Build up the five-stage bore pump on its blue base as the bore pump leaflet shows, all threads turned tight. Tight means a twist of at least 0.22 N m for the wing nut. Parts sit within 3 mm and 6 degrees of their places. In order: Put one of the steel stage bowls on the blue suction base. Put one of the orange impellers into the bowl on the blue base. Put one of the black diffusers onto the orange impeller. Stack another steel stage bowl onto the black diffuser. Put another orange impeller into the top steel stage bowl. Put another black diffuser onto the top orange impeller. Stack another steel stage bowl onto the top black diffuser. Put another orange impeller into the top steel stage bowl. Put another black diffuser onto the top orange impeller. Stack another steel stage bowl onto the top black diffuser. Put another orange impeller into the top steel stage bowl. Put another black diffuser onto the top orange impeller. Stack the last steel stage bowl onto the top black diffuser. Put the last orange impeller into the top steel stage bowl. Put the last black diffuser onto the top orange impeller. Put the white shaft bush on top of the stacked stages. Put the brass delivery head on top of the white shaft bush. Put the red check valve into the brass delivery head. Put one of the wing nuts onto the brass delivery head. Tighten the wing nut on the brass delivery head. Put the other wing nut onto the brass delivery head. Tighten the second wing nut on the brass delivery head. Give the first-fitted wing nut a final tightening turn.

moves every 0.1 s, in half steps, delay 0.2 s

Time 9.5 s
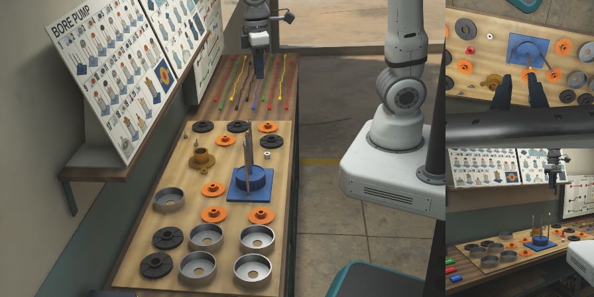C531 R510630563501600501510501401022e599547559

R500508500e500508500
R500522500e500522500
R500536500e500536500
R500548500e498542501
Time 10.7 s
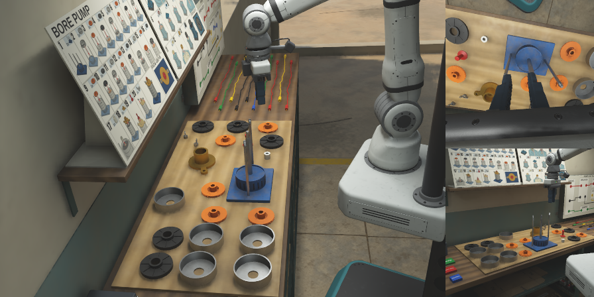C531 R510651563501600501510501401022e599565559

R500528500e504540499
Re503524500
hold
hold
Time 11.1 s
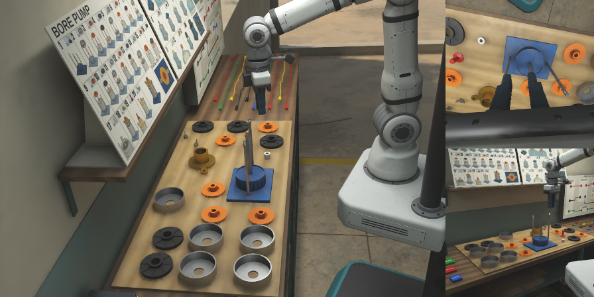C531 R510657563501600501510501401022e599574559

hold
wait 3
Re503506500
Re504512499
R500498500e506518501
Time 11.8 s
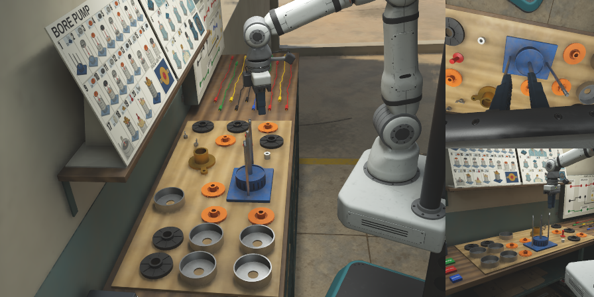C531 R510658563501600501510501401022e599575559

Re506522501
Re507526499
Re507530499
Re507534499
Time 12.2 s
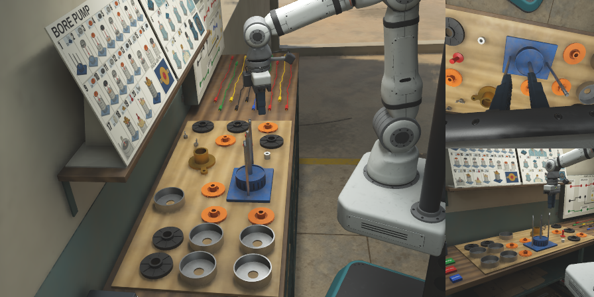C531 R510658563501600501510501401022e600578559

Re507538499
R500498500e507540499
Re506542501
Re504542499
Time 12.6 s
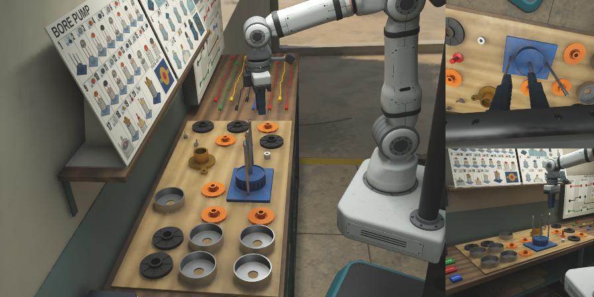C531 R510658563501600501510501401022e602585559

Re503542500
Re503542500
Re500542500
Re500542500
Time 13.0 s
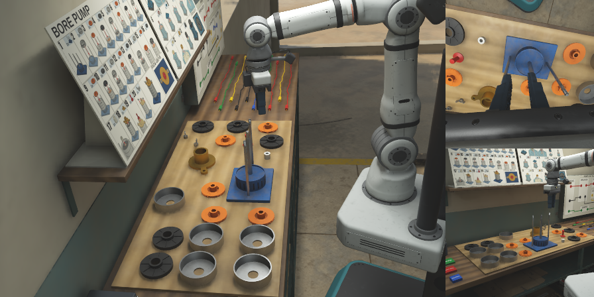C531 R510657563501600501510501401022e603594559

Re500542500
Re498542501
Re497542500
R500502500e496542501
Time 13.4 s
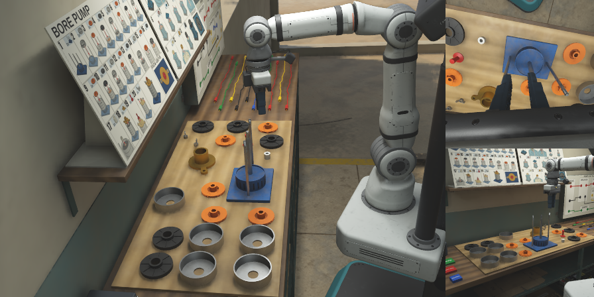C531 R510657563501600501510501401022e603603559

Re496540501
Re497532500
Re497524500
Re497518500
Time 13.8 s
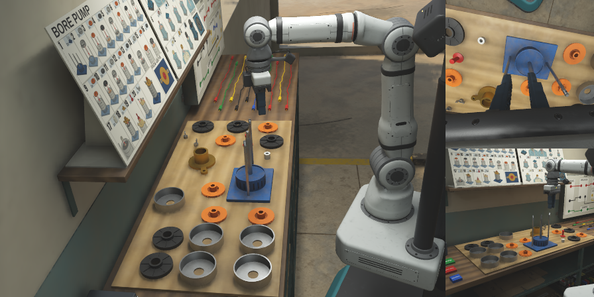C531 R510658563501600501510501401022e602612559

hold
Re500510500
hold
hold
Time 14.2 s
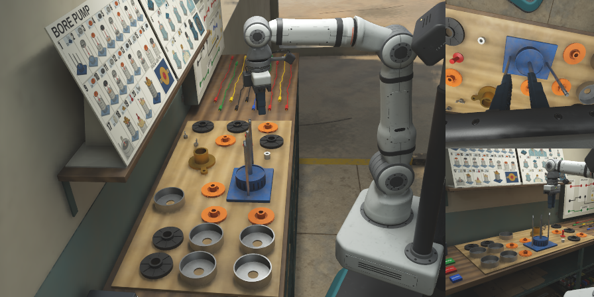C531 R510658563501600501510501401022e601616559

hold
hold
R502480499
R502462493500498500500
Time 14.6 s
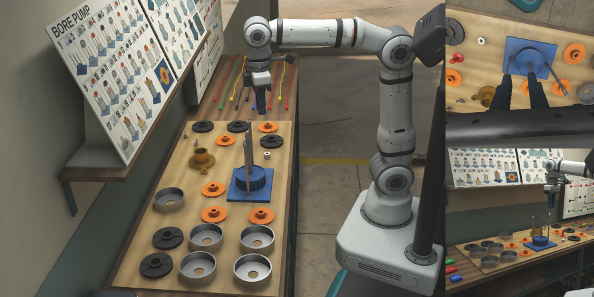C531 R510658563501600501510501401022e601616559

R499482464500486497500
R499518433501470492500
R498544419503452485500
R499550426506440482500
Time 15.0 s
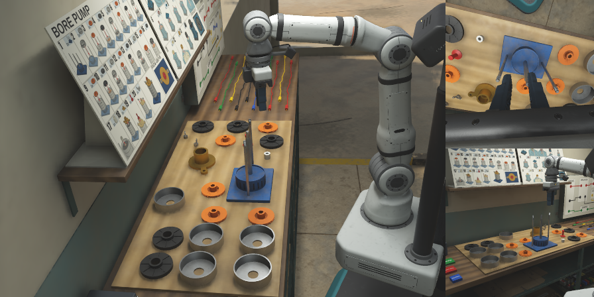C531 R510654558502600501517501401022e600616559

R496550436509434482500
R497546440510432484500
R497544446511430485500
R496542449514432486500
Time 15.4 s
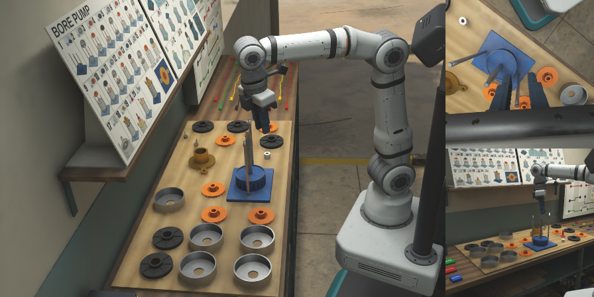C531 R509664543513599510557501418022e593617557

R495540450515432487500
R495538450518432490500
R496538451518432493500
R495538450519432495500
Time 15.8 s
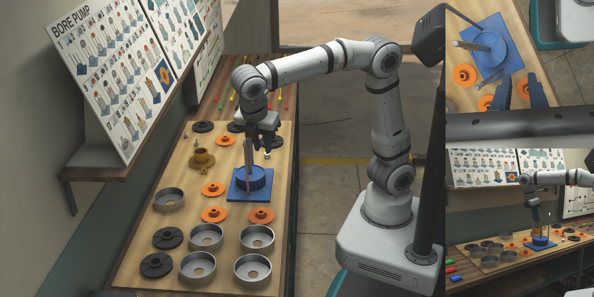C531 R508673532513595527590500456022e588618552

R494540448519432498500
R494540445520432502500
R497542446519432505500
R497544443519432505500
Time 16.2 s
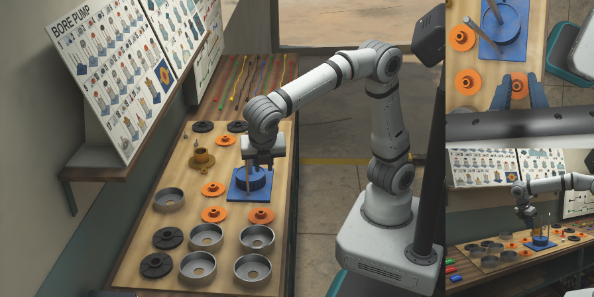C531 R507681521498590544600500505022e586619546

R494550440519432508500
R493554435516434510500
R493562435513438510500
R493566444510446510500
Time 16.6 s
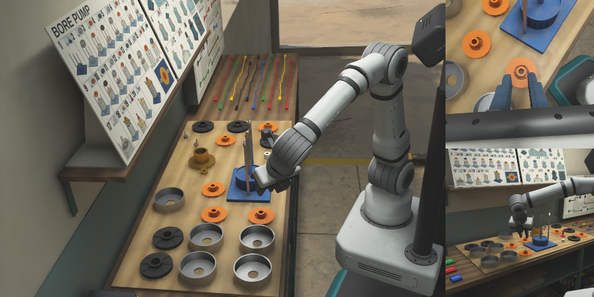C531 R506691508471582549585499552022e589619542

R492560465506466508500
R493546485501486504500
R495526497
hold
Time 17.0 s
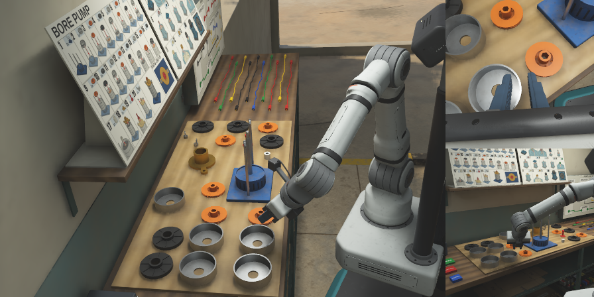C531 R504704499451576542564499577022e589620538

R501500502500500500500
hold
R500502500
R501516502
R503530503
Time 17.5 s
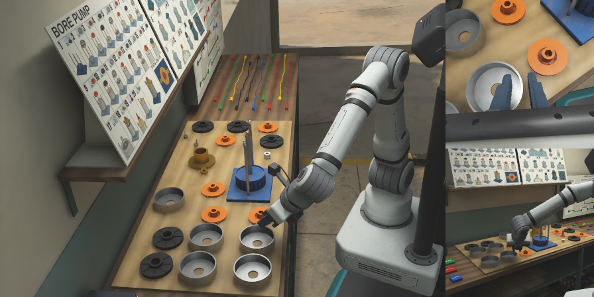C531 R504706498450576542564499577022e589620537

R501536502
R500532500
R500518500
hold
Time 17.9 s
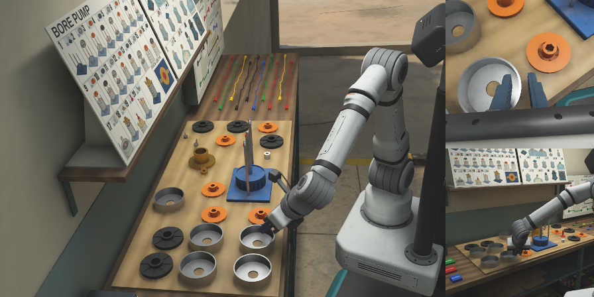C531 R504712499451576542564499577022e587621536

R500500500
R500500500500500500478
hold
hold
hold
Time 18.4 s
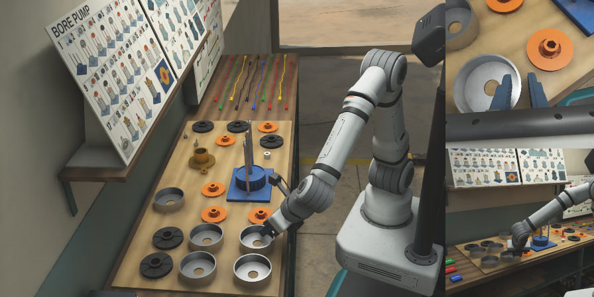C531 R504713499451576542564499577022e586621535

hold
hold
hold
hold
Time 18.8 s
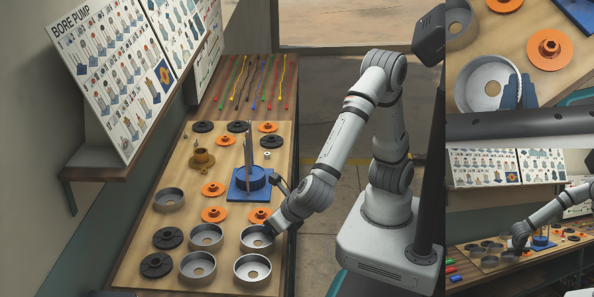C531 R504713499450576542564499577005e587621535

R498490501
R500472503
R503448513
R507428531
R511418548
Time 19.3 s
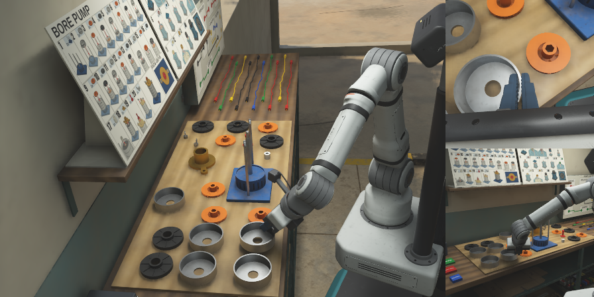C531 R504710499451576542564499577004e587621536

R513414559
R515412565
R515412568
R515412568
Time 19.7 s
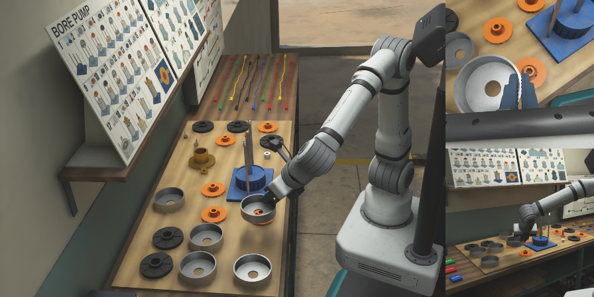C531 R506695508451576541564499577004e596618547

R515412568
R513414569
R510418572
R507424577
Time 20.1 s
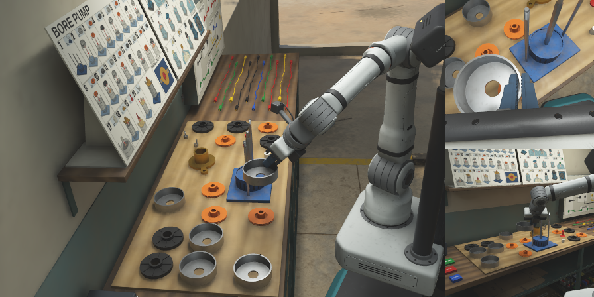C531 R510674524451577541564499577004e607616559

R503430586
R495446592
R482466598
R474492597
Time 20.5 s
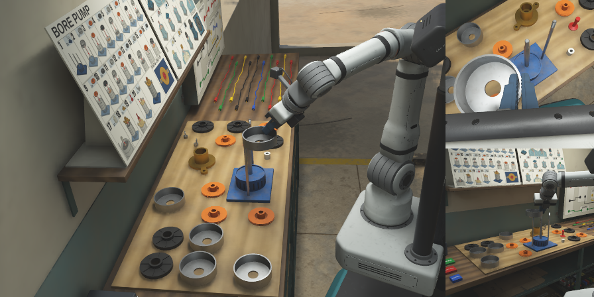C531 R511659541451577541564499577004e618617566

R470512589
R472524570
R480530542
R491528520
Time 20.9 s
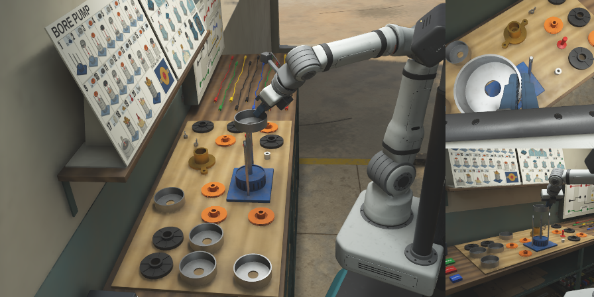C531 R507657559451577541564499577004e623618565

R498514507
R498502501500498500500
hold
R500500500
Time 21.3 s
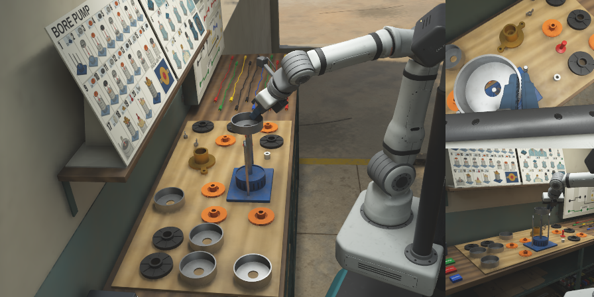C531 R504662565451576542564499577004e623618563

hold
R500506500
R499518498
R499538498
R499556498
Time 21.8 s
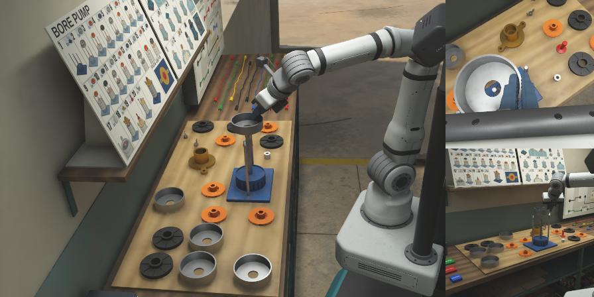C531 R504663565451577541563499577004e623618563

R502570499
R502578499
R502580499
R500582500
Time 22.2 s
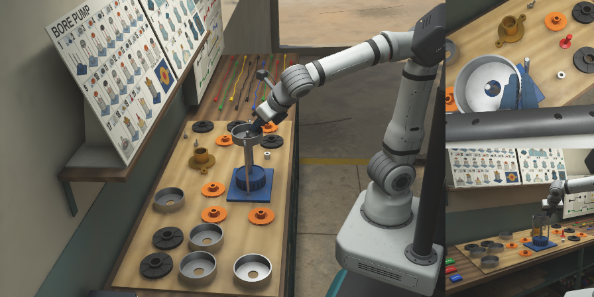C531 R504674565451576542563499577004e622617563

R500580500
R500574500
R502562499
R502546499
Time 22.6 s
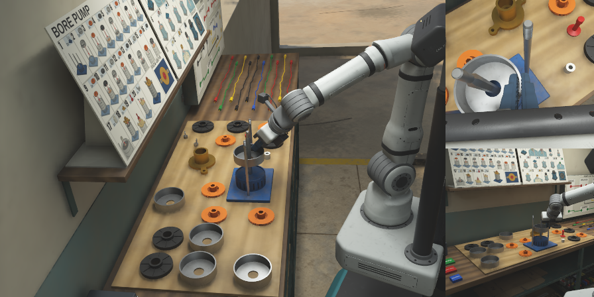C531 R504691565451576542563499577004e619617562

R502528499
hold
R500502500
hold
